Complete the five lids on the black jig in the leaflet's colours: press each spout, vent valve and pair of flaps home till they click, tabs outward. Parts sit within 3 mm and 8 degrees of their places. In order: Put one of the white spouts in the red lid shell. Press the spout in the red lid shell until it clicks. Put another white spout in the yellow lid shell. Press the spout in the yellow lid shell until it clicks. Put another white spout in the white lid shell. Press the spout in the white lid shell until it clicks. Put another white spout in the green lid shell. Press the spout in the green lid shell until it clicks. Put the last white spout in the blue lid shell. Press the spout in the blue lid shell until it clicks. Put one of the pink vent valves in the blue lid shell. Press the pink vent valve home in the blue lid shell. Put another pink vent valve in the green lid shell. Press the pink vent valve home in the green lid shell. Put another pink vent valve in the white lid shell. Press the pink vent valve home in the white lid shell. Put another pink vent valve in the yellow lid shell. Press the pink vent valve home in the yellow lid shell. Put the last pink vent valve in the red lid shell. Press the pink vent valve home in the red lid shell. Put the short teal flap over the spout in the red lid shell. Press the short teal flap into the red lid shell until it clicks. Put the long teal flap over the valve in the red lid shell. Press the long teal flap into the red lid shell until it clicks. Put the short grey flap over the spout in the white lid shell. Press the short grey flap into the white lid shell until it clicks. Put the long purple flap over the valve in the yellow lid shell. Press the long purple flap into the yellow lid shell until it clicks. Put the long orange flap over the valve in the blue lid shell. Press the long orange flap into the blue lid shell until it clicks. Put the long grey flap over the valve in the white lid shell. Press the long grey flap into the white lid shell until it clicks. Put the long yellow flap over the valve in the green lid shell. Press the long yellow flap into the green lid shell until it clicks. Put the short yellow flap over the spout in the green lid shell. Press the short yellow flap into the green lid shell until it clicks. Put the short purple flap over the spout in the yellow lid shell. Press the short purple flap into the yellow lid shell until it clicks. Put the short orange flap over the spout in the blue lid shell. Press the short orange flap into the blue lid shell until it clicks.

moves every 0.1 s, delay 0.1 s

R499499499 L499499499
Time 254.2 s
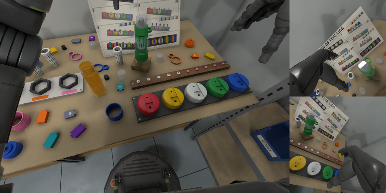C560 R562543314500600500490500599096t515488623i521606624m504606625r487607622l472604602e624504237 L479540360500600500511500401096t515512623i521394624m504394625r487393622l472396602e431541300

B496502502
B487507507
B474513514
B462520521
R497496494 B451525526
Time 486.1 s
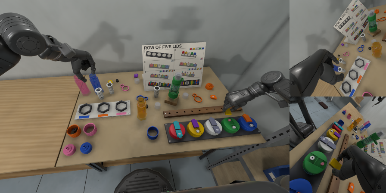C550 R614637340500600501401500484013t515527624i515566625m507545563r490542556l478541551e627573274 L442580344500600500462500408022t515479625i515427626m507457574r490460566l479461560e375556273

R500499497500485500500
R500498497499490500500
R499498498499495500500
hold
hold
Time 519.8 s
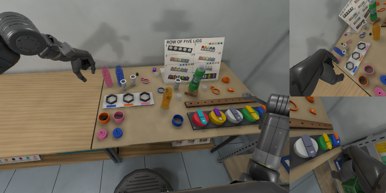C550 R638626312516597482575500566024t515519624i515574626m506543574r490540566l478539560e590626247 L442579344500600500462500408022t515479625i515427626m507457574r490460566l479461560e375555273

R487485466504473506500
R487485466504472506500
R488484467503472506500e503496467
R488485467503472507500e510489462
R489485467502472508500e517482456
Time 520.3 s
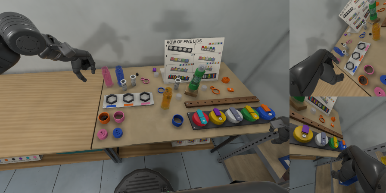C550 R632619296512599496536500593024t515519624i515574626m506543574r490540566l479539560e591625229 L442579344500600501462501408022t515479625i515427626m507457574r490460566l479461560e375555274

R488485467501472508500e519477453
R489486471501475507500e518475456
R491488475500478507500e516474460
R494491482500483506500e512477470
R495493488500488504500e508483480
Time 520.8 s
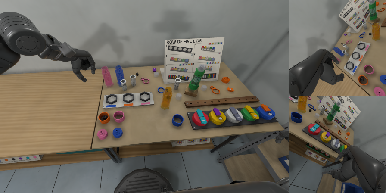C550 R626613282502600500494500600024t515519624i515574626m506543574r490540566l478539560e599613208 L442579344500600501462501408022t515479625i515427626m507457574r490460566l479461560e375555274

R497497494e503492491
R499499498499498501500e502497497
R500499501e501499500
Re501499500
hold
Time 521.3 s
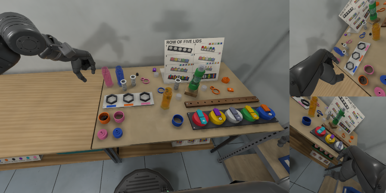C550 R626612280500600500489500599024t515519624i515574626m506543574r490540566l478539560e600611205 L442579344500600501462501408022t515479625i515427626m507457574r490460566l479461560e375556274

B500500499
B500501494
B500502486
B500503478
B500504470
B501505462
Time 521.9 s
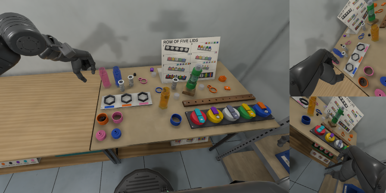C550 R626612280500600500489500599024t515519624i515574626m506543574r490540566l478539560e600611205 L442579344500600501462501408022t515479625i515427626m507457574r490460566l479461560e375556274

B501506454
B501507446
B501508439
B501509434
B501509429
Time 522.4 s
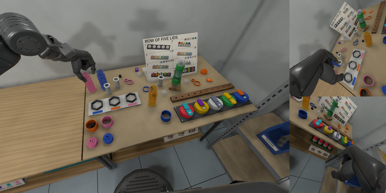C550 R626612280500600500489500599024t515519624i515574626m506543574r490540566l478539560e599611203 L442579344500600501462501408022t515479625i515427626m507457574r490460566l479461560e376556277

B501510425
B501510420
B501511416
B502511414
B502512412
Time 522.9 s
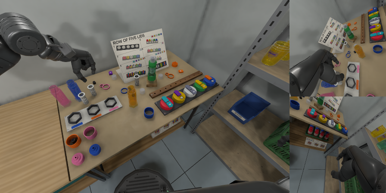C550 R626612280500600500489500599024t515519624i515574626m506543574r490540566l478539560e598611202 L442579344500600501462501408022t515479625i515427626m507457574r490460566l479461560e376556278

R499499501500500500500 B502512411
B501511412
B501511414
B501511414
B502511417
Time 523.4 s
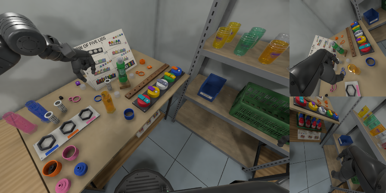C550 R626612280500600500489500599024t515519624i515574626m506543574r490540566l478539560e599611202 L442579344500600501462501408022t515479625i515427626m507457574r490460566l479461560e376556278

B502511420
B501510424
B501509427
B501509433
R500500501 B501508441
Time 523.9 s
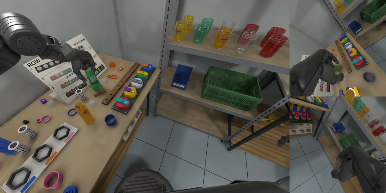C550 R626612280500600500489500599024t515519624i515574626m506543574r490540566l479539560e599611203 L442579344500600501462501408022t515479625i515427626m507457574r490460566l479461560e376556277

B501507447
B501506454
B500505461
B500504469
B500503477
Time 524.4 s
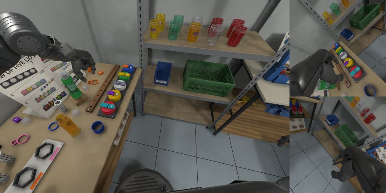C550 R626612280500600500489500599024t515519624i515574626m506543574r490540566l478539560e600611204 L442579344500600501462501408022t515479625i515427626m507457574r490460566l479461560e376556275

B500502486
hold
hold
hold
L495507500499501500500t500502500i500499500 B500500500
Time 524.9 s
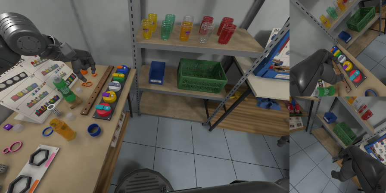C550 R626612280500600500489500599024t515519624i515574626m506543574r490540566l478539560e600611205 L442579344500600501462501408022t515479625i515427626m507457574r490460566l479461560e375556274

L488513497499503501500
L472518493498506503500t500502500
L458518488497509504500
L449518485496511505500
L447518484496512505500
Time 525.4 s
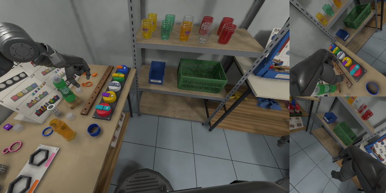C550 R626612280500600500489500599024t515519624i515574626m506543574r490540566l478539560e600611205 L430587340496600497453496412024t515481625i515426626m507457574r490460566l479461560e369558262

L447519485496512506500
L447520485496512506500
L447519485496513506500
L447519485496512506500
L447519484497511506500
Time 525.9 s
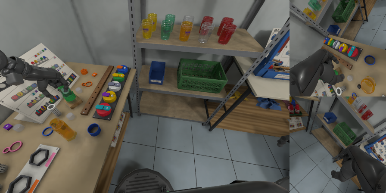C550 R626612280500600500489500599024t515519624i515574626m506543574r490540566l478539560e600611206 L403596332485599493436485424025t515481625i515426626m507457574r490460566l479461560e364558247

L447520484498509506500
L447521485
L447522485500499501500
L447523486502490497500
L447525486504484494500
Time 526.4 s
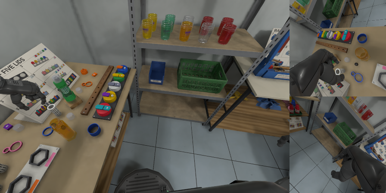C550 R626612280500600500489500599024t515519624i515574626m506543574r490540566l478539560e600611206 L376607323479597493432480430025t515481625i515426626m507457574r490460566l479461560e362557235

L448526486505479491500
L449526486507476491500
L449526486509474491500
L449527486509473493500
L448526489509475497500
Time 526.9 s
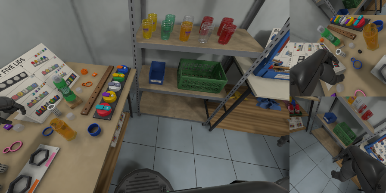C550 R626612280500600500489500599024t515519624i515574626m506543574r490540566l478539560e600611206 L350620316496600499463498407025t515481625i515426626m507457574r490460566l479461560e363553223

L448525495508478501500
L449523504506482508500
L451522513503485514500
L452520520499489519500
L455519524496491521500e501519535
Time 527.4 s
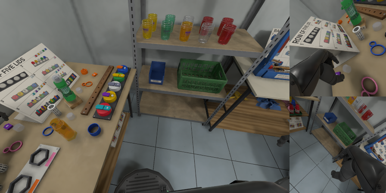C550 R626612280500600500489500599024t515519624i515574626m506543574r490540566l478539560e601611206 L323633316484599507495506400025t515481625i515426626m507457574r490460566l479461560e363558229

L460519525495493520500
L469518522496495517500
L482520513497497511500
L493516507499499506500
L499509503
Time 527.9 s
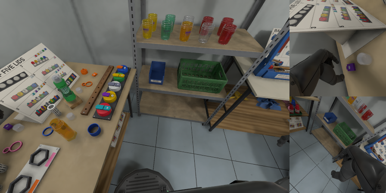C550 R626612280500600500489500599024t515519624i515574626m506543574r490540566l478539560e601611205 L306642324459591498504500400025t515481625i515426626m507457574r490460566l479461560e365566243

L501503502500500501500
hold
hold
hold
hold
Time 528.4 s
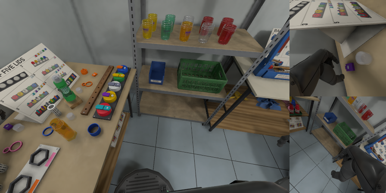C550 R626612280500600500489500599024t515519624i515574626m506543574r490540566l478539560e600611206 L306644324458591498504500400025t515481625i515426626m507457574r490460566l479461560e365567244

hold
L501500503
L502500504
hold
hold
hold
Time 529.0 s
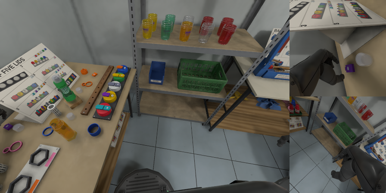C550 R626612280500600500489500599024t515519624i515574626m506543574r490540566l478539560e600611206 L306644325458591498504500400025t515481625i515426626m507457574r490460566l479461560e365567244

L503504500
L505510499500501500500
L506518499500502500500
L505521499500502501500
L504519500
L502513500
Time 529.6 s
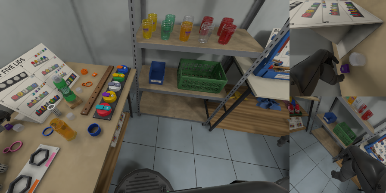C550 R626612280500600500489500599024t515519624i515574626m506543574r490540566l479539560e600611206 L308652325457591499502500400025t515481625i515426626m507457574r490460566l479461560e366571245

L501507501
hold
hold
Lt500496500i500505500
Lt500494500i500507500
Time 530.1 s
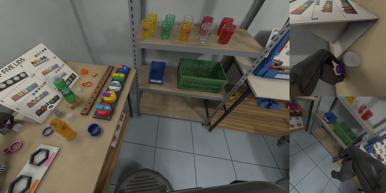C550 R626612280500600500489500599024t515519624i515574626m506543574r490540566l479539560e600611206 L309654325457590499502500400022t515480625i515428626m507457574r490460566l479461560e366572246

Li500507500
Lt500495500i500508500
Lt500495500i500508500
Lt500499500i500504499
Lt501493498i502508497m500500499l500500499
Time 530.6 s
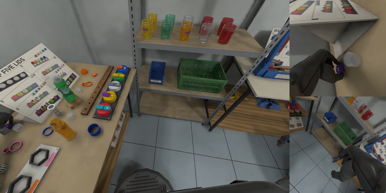C550 R626612280500600500489500599024t515519624i515574626m506543574r490540566l479539560e600611206 L309654325457590499502500400015t515476625i515433627m507457574r490460566l479461560e366572246

Lt501488497i502513496m500500497r500500497l500500497
Li501511497l501500497
Lt501493498i501507498m500500497r500500497
Lm500500497r500500497l501499498
Lm500500497l500500498
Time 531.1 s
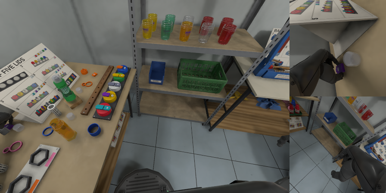C550 R626612280500600500489500599024t515519624i515574626m506543574r490540566l478539560e600611206 L309654325457590499502500400015t515475624i515435625m507457569r491460561l479460556e366572246

Lm500500497r500500497l500500498
hold
L501495501m500500497r499499498l500499498
L501487501
L501473500500501500500
L502458500m500499500r500498499
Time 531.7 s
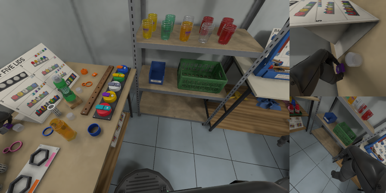C550 R626612280500600500489500599024t515519624i515574626m506543574r490540566l478539560e601611206 L309650324457590499502500400015t515475624i515435625m507457565r490460559l479459553e365569244

L514458495500506500500
L532471488499513500500t500493499
L548487481499520500500t500491498i501508498m500500499
L553496480500522499500t500490498i501510498r500499499l500499499
L555499479500523499500t500488498i501511498m500499498
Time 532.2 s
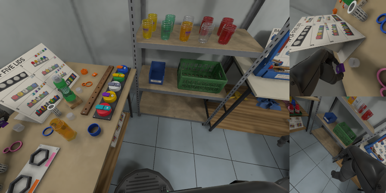C550 R626612280500600500489500599024t515519624i515574626m506543574r490540566l478539560e600611206 L325637318458590509478500402015t515475624i515435625m507456565r490458558l479459552e362557227

L556500479500523499500t501487498i502513497r500499498l500499499
L556500479500523500500t501486497i502515496
L555500479499523500500i502516495l500500499
L554500479499523499500
L555500480500524499500m500500499e503496480
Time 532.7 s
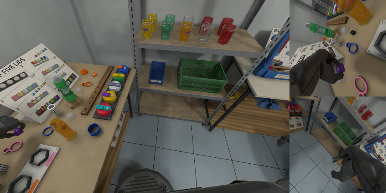C550 R626612280500600500489500599024t515519624i515574626m506543574r490540566l479539560e600611206 L352637308464590524442499418014t515474624i515435626m507455563r490457556l478458551e363549215

L555501479500524499500
L555500480500523499500
L554501479499523499500
L554500480500523500500
L553500480500523500500
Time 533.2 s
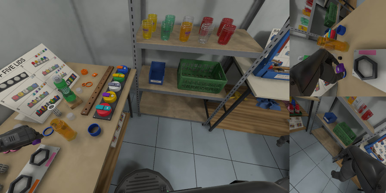C550 R626612281500600500489500599024t515519624i515574626m506543574r490540566l478539560e600611206 L380638298477590536415500447014t515474624i515435626m507455562r490457556l478458551e365548208

L553500480499523499500
L552499481499524499500t500487497i502513496
L552498481499525500500t500486496i502515495
L546495485500526500500t500490498i502510497
L537491492500527499500t500492498i502509498
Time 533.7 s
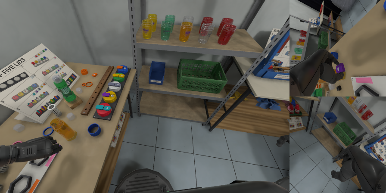C550 R626612281500600500489500599024t515519624i515574626m506543574r490540566l478539560e600611206 L408637287496590543400499492015t515474624i515435626m507455562r490457556l478458551e365548208

L525487501500528499500t500493498i501507498m500500501
L514483507499529500500t500492498i501509498
L505481512499529500500t500490498i501511497
L502479515500528500500t501488498i502512497
L501479517500528499500t500487497i502514496
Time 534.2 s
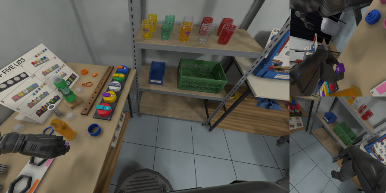C550 R626612281500600500489500599024t515519624i515574626m506543574r490540566l478539560e600611206 L414629291515590540407499537015t515474624i515435626m507455563r490457556l478458551e363552218

L500479516499528500500t501486496i503515495
L500479517499529500500
L500479516500528500500m500500499
L501479517500528500500
L501479517500529501500
